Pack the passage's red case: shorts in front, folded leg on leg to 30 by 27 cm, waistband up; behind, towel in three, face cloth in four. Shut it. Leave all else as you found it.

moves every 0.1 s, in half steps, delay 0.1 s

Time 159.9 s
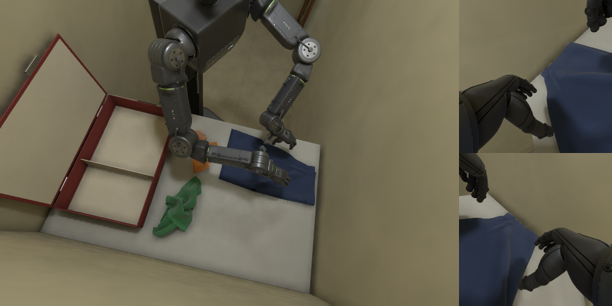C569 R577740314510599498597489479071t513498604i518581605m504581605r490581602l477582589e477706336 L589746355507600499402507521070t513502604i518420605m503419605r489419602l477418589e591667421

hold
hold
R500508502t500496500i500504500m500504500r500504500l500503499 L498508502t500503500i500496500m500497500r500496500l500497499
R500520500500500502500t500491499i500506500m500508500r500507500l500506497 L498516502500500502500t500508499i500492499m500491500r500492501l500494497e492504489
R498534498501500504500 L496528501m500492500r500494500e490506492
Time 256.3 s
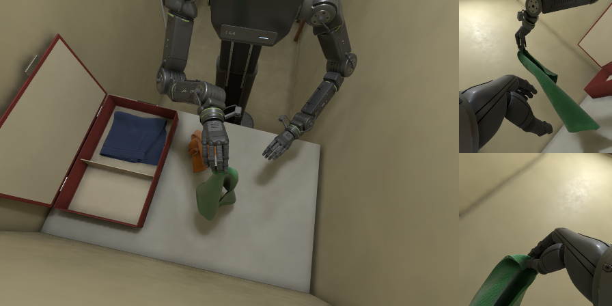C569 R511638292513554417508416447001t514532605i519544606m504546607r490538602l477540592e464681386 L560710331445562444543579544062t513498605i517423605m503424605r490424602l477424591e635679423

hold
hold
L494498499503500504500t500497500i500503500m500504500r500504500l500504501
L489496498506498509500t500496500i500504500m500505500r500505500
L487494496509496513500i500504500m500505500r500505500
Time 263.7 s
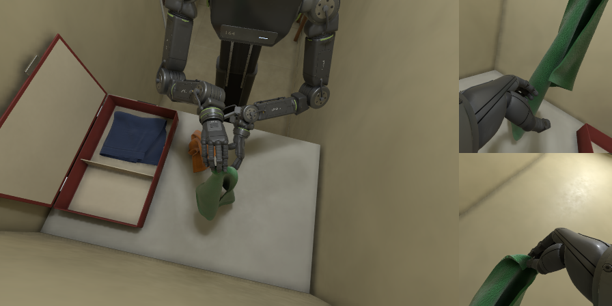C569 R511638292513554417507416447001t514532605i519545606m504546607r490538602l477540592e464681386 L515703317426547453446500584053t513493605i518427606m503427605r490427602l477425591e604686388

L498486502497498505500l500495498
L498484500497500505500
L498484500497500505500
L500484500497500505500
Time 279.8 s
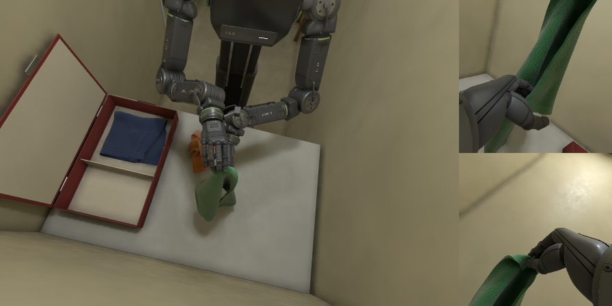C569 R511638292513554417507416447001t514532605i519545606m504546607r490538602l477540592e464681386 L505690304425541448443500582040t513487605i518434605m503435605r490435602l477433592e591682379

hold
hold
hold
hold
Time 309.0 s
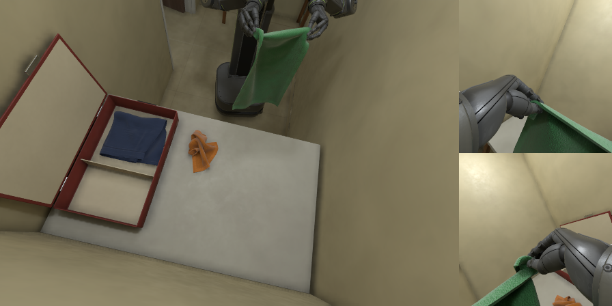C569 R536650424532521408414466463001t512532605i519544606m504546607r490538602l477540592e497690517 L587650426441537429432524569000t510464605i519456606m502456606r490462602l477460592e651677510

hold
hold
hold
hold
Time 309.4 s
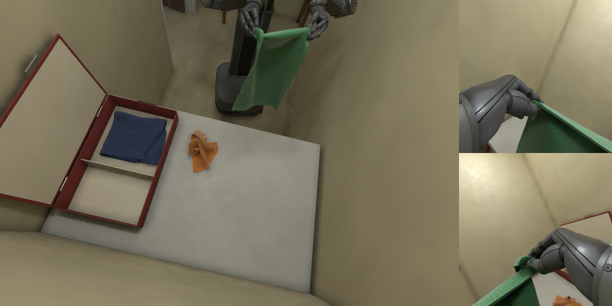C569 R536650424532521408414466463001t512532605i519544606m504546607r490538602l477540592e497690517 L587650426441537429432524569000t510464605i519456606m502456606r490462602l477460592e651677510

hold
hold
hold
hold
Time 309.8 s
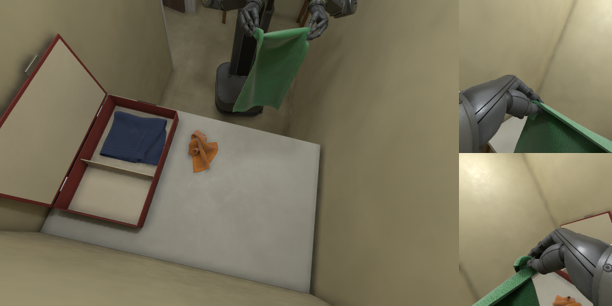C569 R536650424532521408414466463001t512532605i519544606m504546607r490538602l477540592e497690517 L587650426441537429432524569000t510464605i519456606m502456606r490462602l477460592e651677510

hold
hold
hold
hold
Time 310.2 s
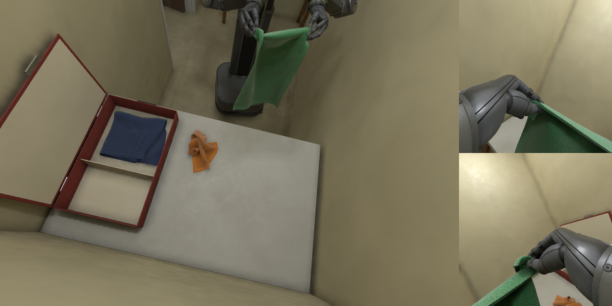C569 R536650424532521408414466463001t512532605i519544606m504546607r490538602l477540592e497690517 L587650426441537429432524569000t510464605i519456606m502456606r490462602l477460592e651677510

hold
hold
hold
hold
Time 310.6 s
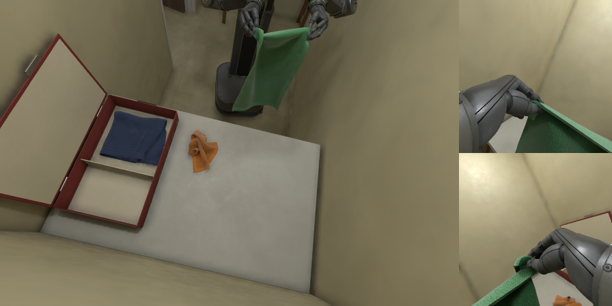C569 R536650424532521408414466463001t512532605i519544606m504546607r490538602l477540592e497690517 L587650426441537429432524569000t510464605i519456606m502456606r490462602l477460592e651677510

hold
hold
hold
hold
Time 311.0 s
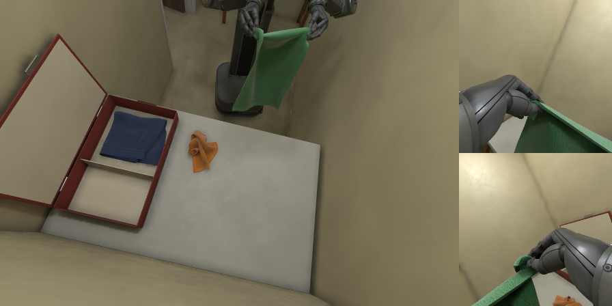C569 R536650424532521408414466463001t512532605i519544606m504546607r490538602l477540592e497690517 L587650426441537429432524569000t510464605i519456606m502456606r490462602l477460592e651677510

hold
hold
hold
R499506504e500506498 L501506504e500506500
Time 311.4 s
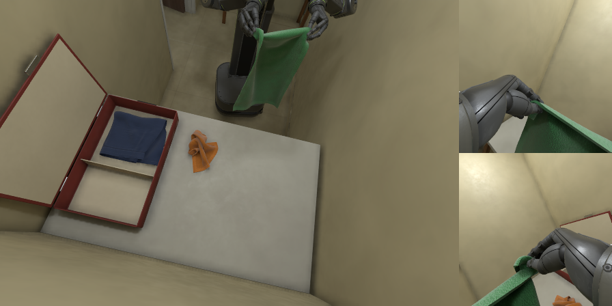C569 R536650424532521408414466463001t512532605i519544606m504546607r490538602l477540592e497690517 L587650426441537429432524569000t510464605i519456606m502456606r490462602l477460592e651677510

R499518504e500518498 L501518504e500518500
R498534502e502534498 L499534504e500534498
R500548502e502548500 L498548502e500548500
R500562502e501556504 L500562502e499558504
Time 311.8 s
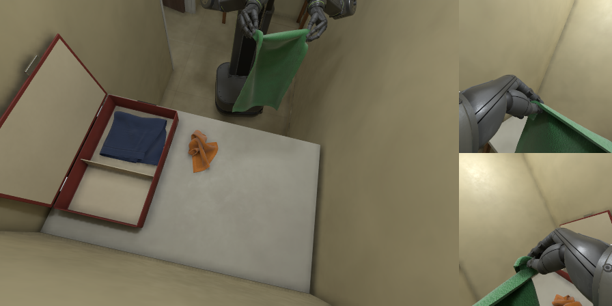C569 R536652424532521408414466463001t512532605i519544606m504546607r490538602l477540592e497693518 L587652426441537429432524569000t510464605i519456606m502456606r490462602l477460592e652679510

R500564502e501558504 L500564502e499560504
R498560502e500558502 L500560502e498558502
R498558502e500556502 L501558504e500558502
R498554502e500554498 L499554504e500556500
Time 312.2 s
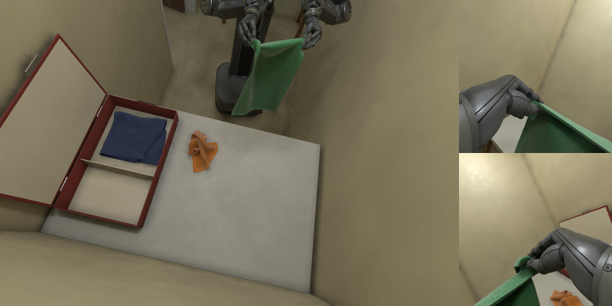C569 R537662424532521408414466463001t512532605i519544606m504546607r490538602l477540592e497702518 L587663426441537429432524569000t510464605i519456606m502456606r490462602l477460592e652689510

R498554502e500554498 L501554504e500554500
R498552502e500554498 L500552502e500554498
R501552504e502554498 L500552502e500554498
R501554504e502554498 L500552502e500554498
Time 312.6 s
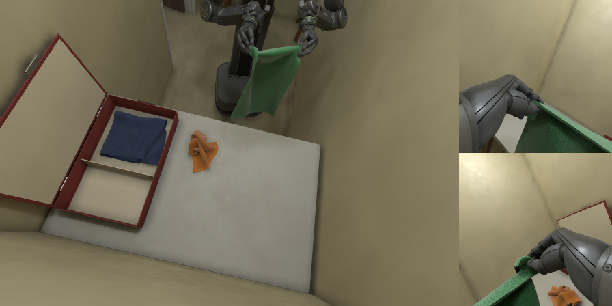C569 R536670424532521408414466463001t512532605i519544606m504546607r490538602l477540592e497711518 L587671426441537429432524569000t510464605i519456606m502456606r490462602l477460592e652698511

R501554504e502554498 L498552502e500554498
R498552502e502554498 L498552502e500554498
R498552502e502554498 L500552502e500554498
R498546502e501554494 L501546504e501552496
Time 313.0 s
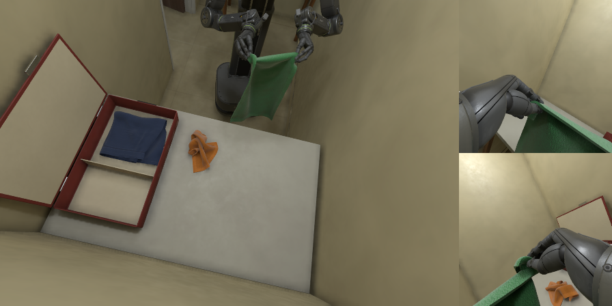C569 R537679424532521408414466463001t512532604i519544606m504546607r490538602l477540592e497720518 L587679426441537429432524569000t510464605i519456606m502456606r490462602l477460592e651707511

R498534502e502546491 L501534504e500544492
R500520502 L501520504
hold
hold
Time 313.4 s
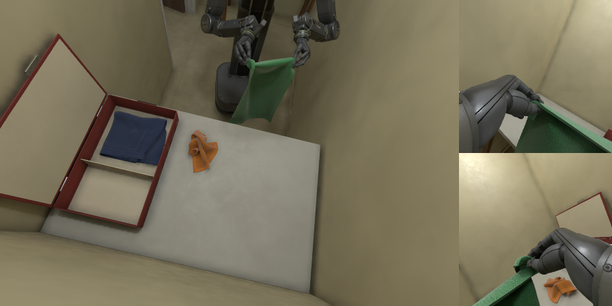C569 R536687424532521408414466463001t512532605i519544606m504546607r490538602l477540592e497727517 L587687426441537429432524569000t510464605i519456606m502456606r490462602l477460592e651714510

R499500504
hold
hold
hold
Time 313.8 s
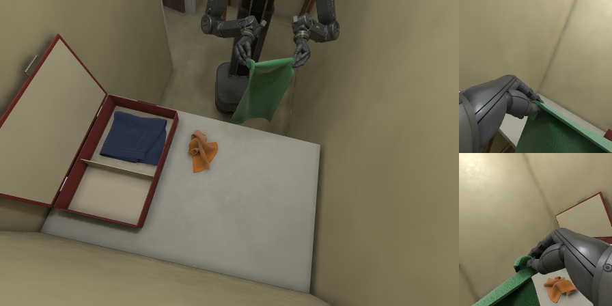C569 R537687424532521408414466463001t512532605i519544606m504546607r490538602l477540592e497728517 L587687426441537429432524569000t510464605i519456606m502456606r490462602l477460592e652714510

hold
hold
hold
R500508500502500502500 L500506500
R500516500504500501500 L500516500502500498500
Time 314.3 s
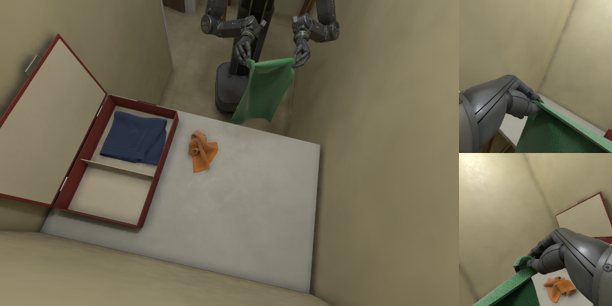C569 R536687424532521408414466463001t512532605i519544606m504546607r490538602l477540592e497728517 L587687426441537429432524569000t510464605i519456606m502456606r490462602l477460592e652714510

R500526498506500501500 L500526498503500495500
R500530498507500503500 L502532498503500495500
R501536496507500503500 L502536498505500495500
R501538496509500502500 L501538496505500495500
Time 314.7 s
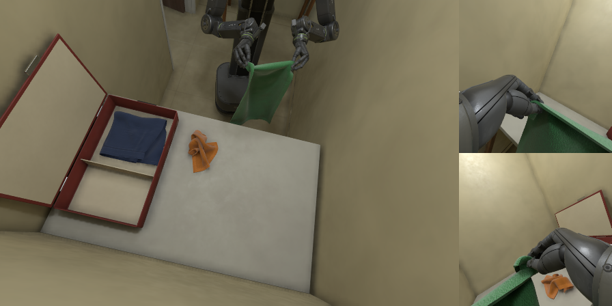C569 R537691423532524408414466461001t512532605i519544606m504546607r490538602l477540592e497728518 L587692425441540429432524570000t510464605i519456606m502456606r490462602l477460592e651715511

R501542496509500502500e497502505 L501540496505500493500
R499544496511502504500e495502505 L501544496505500493500
R499548496511502504500e495502505 L501548496505500493500
R501548496511500504500 L501548496505500493500
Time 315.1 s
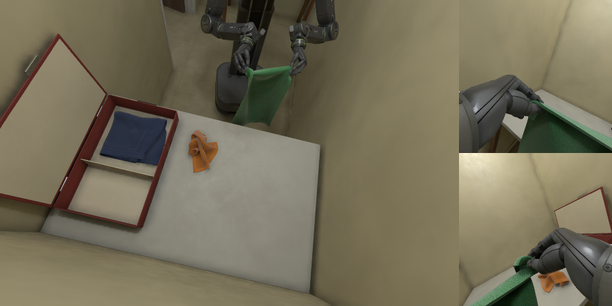C569 R537699422531530410415467460001t512532605i519544606m504546607r490538602l477540592e497729520 L587699424443544431433524570000t510464605i519456606m502456606r490462602l477460592e652716512

R501550496511500504500 L503550493507498493500e501502506
R501552496513500504500 L501552494507498493500e501502504
R501554494513500504500 L503554493507500493500
R503556493513500504500 L503554493506500491500
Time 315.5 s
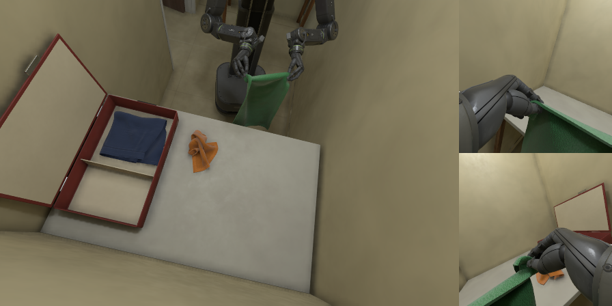C569 R537707421530536412415468458001t512532605i519544606m504546607r490538602l477540592e497729521 L587707423445548432434525571000t510464605i519456606m502456606r490462602l477460592e652717514

R503556493513500504500 L503556493506500491500
R503554495513500504500 L501554494506500491500
R501554496513500506500 L501554494507500493500
R501554494513500506500e500500498 L501554494507500493500
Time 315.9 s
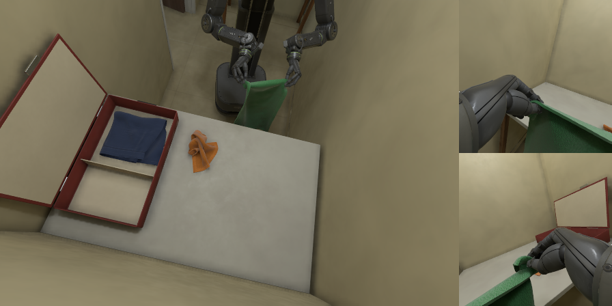C569 R538717420529543415416469456001t512532605i519544606m504546607r490538602l477540592e498730522 L588717421448553434435526572000t510464605i519456606m502456606r490462602l477460592e651718515

R501552494511500504500 L501552494505500493500
R501552494511500504500 L501552494505498493500e494504501
R499550494511500504500 L501550496505498493500
R501546496511500504500 L503548495507500493500
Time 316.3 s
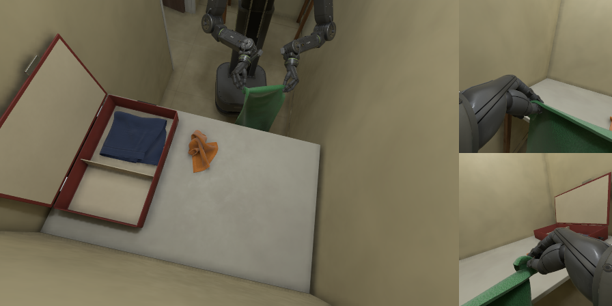C569 R538726418528549418417470454001t512532605i519544606m504546607r490538602l477540592e498730522 L588726420450557435436526572000t510464605i519456606m502456606r490462602l477460592e650720516

R501544496511500504500 L501544496507500493500
R501542496511500504500 L501542496505500493500
R501538496509500502500 L501538496505500493500
R501536496509500502500 L502536498
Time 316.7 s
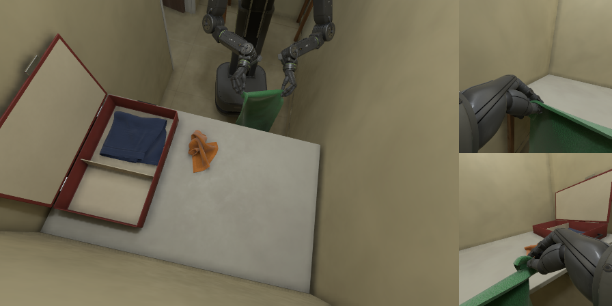C569 R538733417527555421417471452001t512532605i519544606m504546607r490538602l477540592e499730522 L588733419453561437437526573000t510464605i519456606m502456606r490462602l477460592e649720516

R502532498509502502500 L502532498503500495500
R500528498 L502528498503500495500
R500520500504500501500 L502518498
L500510500
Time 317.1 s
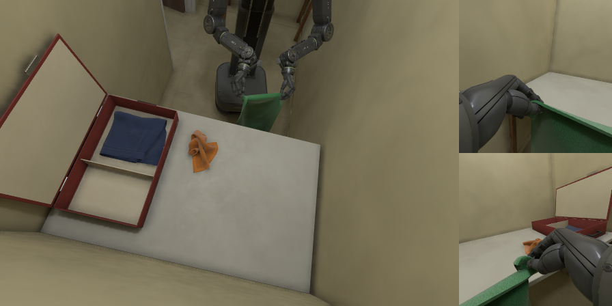C569 R538738417526558423417472451001t512532605i519544606m504546607r490538602l477540592e501730522 L588738418454563438437527573000t510464605i519456606m502456606r490462602l477460592e647721516

hold
hold
hold
hold
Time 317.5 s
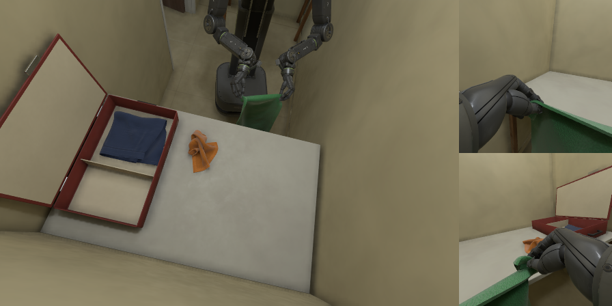C569 R538740417526559423418472451001t512532605i519544606m504546607r490538602l477540592e501730522 L588740418455564438438527573000t510464605i519456606m502456606r490462602l477460592e647721516

hold
hold
hold
hold
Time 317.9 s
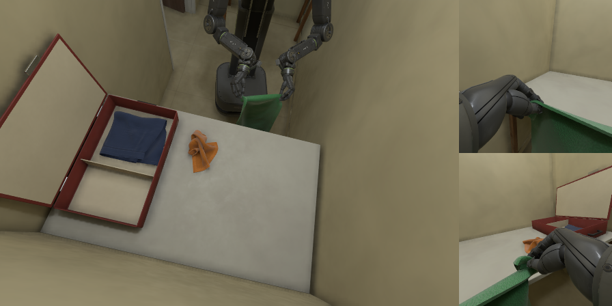C569 R538740417526559423418472451001t512532605i519544606m504546607r490538602l477540592e501730522 L588740418455564438438527573000t510464605i519456606m502456606r490462602l477460592e647721516

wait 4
R505498503 L506498497
R511498504e503498493 L511498492
R517498505 L518496486
R520498506 L521496484
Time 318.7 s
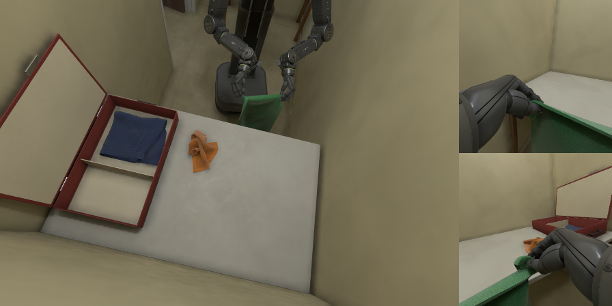C569 R539740417526559423418472451001t512532605i519544606m504546607r490538602l477540592e501730522 L589740417455564438438527573000t510464605i519456606m502456606r490462602l477460592e647721516

R522498506 L523498481e512486488
R522498508 L523498481
R522498508 L521498484
R518498507 L520498486
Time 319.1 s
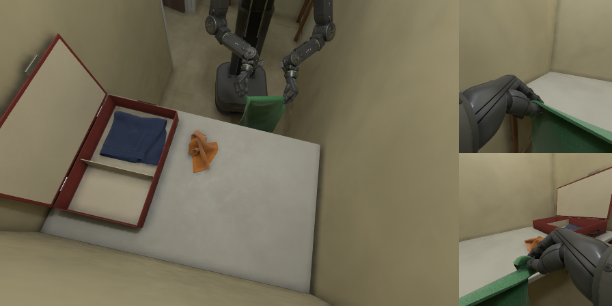C569 R543740417526559423417472451001t512532605i519544606m504546607r490538602l477540592e503730521 L593740414455564438438527573000t510464605i519456606m502456606r490462602l477460592e649719515

R511498506
L507498497
hold
hold
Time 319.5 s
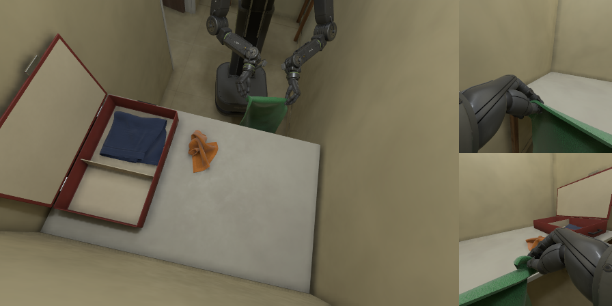C569 R545740418526559423418472451001t512532605i519544606m504546607r490538602l477540592e505731521 L595740412455564438438527573000t510464605i519456606m502456606r490462602l477460592e650718514

hold
hold
hold
L498498502
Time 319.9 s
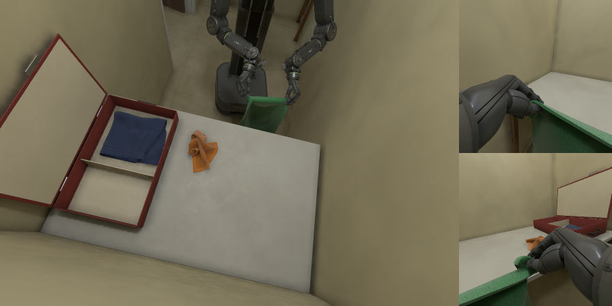C569 R545740418526559423418472451001t512532605i519544606m504546607r490538602l477540592e505731521 L595740412455564438438527573000t510464605i519456606m502456606r490462602l477460592e650718514

hold
hold
L498498502
B501500500
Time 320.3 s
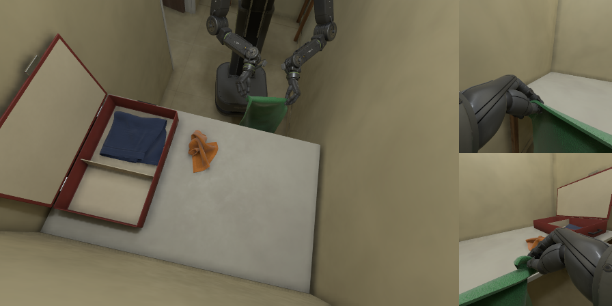C569 R545740418526559423418472451001t512532605i519544606m504546607r490538602l477540592e505731521 L595740412455564438438527573000t510464605i519456606m502456606r490462602l477460592e650718514

B506499500
B513497500
B522495500
B530493500
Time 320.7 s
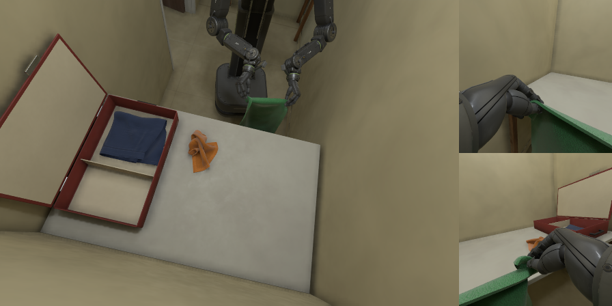C569 R544739415526558423418472451001t512532605i519544606m504546607r490538602l477540592e504731519 L594739409455564438438527573000t510464605i519456606m502456606r490462602l477460592e649718511

R497502496 B537492500
B542491500
B547490500
B551489500
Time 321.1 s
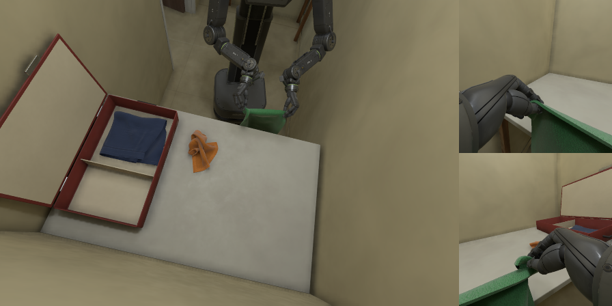C569 R541740398526559423418472451001t512532605i519544606m504546607r490538602l477540592e501731503 L591740392455564438438527573000t510464605i519456606m502456606r490462602l477460592e646718496

B555488500
B558488500
B559487500
B558487499
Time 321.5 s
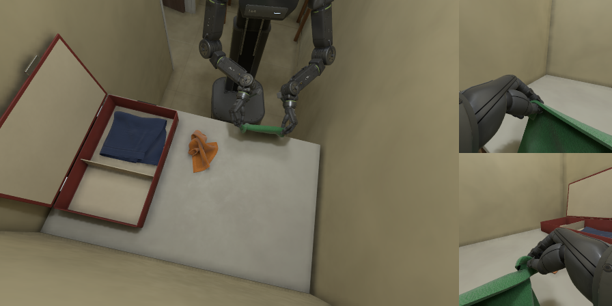C569 R537740373526559423418472451001t512532605i519544606m504546607r490538602l477540592e497731480 L587740368455564438438527573000t510464605i519456606m502456606r490462602l477460592e642718472

B557488499
L499496504 B555489500
B551489500
B547489500
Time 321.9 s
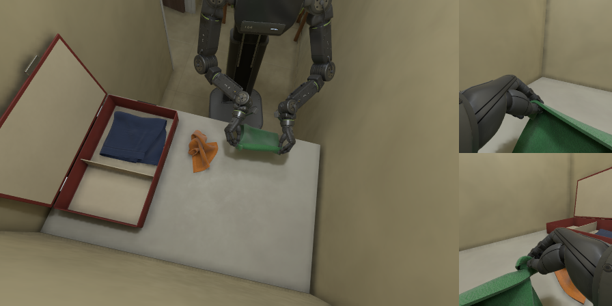C569 R532740349526559423417472451001t512532605i519544606m504546607r490538602l477540592e492731455 L582740343455564438438527573000t510464605i519456606m502456606r490462602l477460592e637718448

B542491500
B536492500
B528494500
B521496500
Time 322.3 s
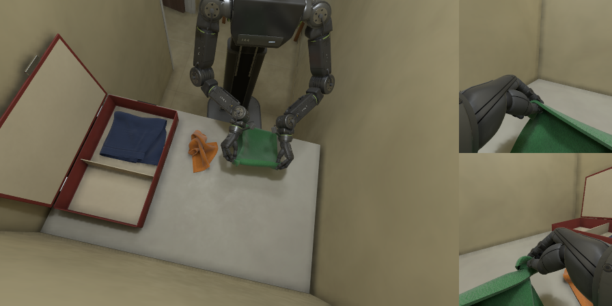C569 R528740331526559423417472451001t512532605i519544606m504546607r490538602l477540592e489731437 L579740325455564438438526574000t510464605i519456606m502456606r490462602l477460592e634718429

B513497500
hold
hold
hold
